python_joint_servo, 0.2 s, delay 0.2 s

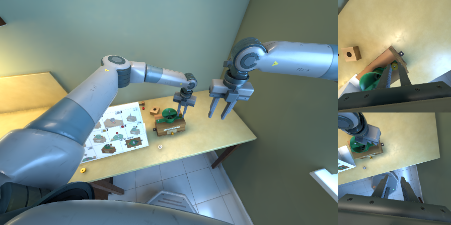R joints 102 37 -92 123 -79 90 -94, 489 -141 321, 0 0 -100, 0 -100 0, 44. L joints 89 10 -109 79 -87 76 -119, 639 20 116, -4 8 -100, -13 -99 -8, 24. Torso joints 805. Base. Camera 135 12 708, 65 11 -75, 17 -99 0
right.servo_j([1.789, 0.652, -1.597, 2.146, -1.377, 1.563, -1.649])
right.gripper.move(0.044)
left.servo_j([1.556, 0.178, -1.897, 1.381, -1.517, 1.335, -2.077])
left.gripper.move(0.024)
torso.move(0.805)
base.move(0.000, 0.000, 0.000)

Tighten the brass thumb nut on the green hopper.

right.servo_j([1.781, 0.652, -1.602, 2.149, -1.387, 1.558, -1.647])
left.servo_j([1.543, 0.180, -1.887, 1.379, -1.533, 1.340, -2.931])
left.gripper.move(0.000)
torso.move(0.809)
